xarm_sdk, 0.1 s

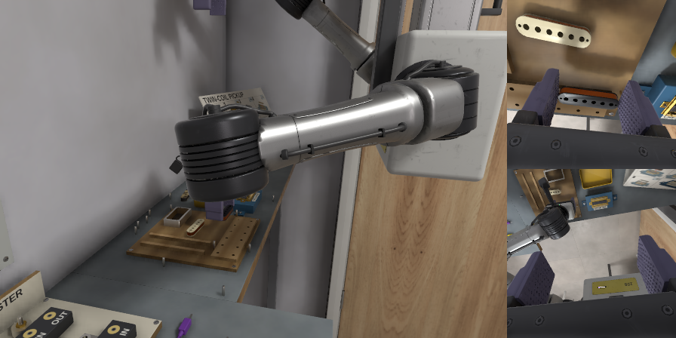R 500 31 487, 0 0 -100, 0 -100 0, 94. L 436 158 50, 0 0 -100, -4 -100 0, 67. Base. Camera 211 849 381, 20 -93 -31, -97 -22 3
right.set_servo_cartesian([499.8, 30.7, 487.1, -180.0, 0.0, 0.0])
right.set_gripper_position(850)
left.set_servo_cartesian([435.7, 157.5, 50.4, 179.9, -0.3, -2.2])
left.set_gripper_position(604)
base.move(0.0, 0.0, 0.0)

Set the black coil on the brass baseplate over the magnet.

right.set_servo_cartesian([500.0, 30.3, 487.2, -180.0, 0.0, 0.0])
left.set_servo_cartesian([433.9, 110.8, 68.0, 179.9, -0.2, -1.6])
left.set_gripper_position(583)
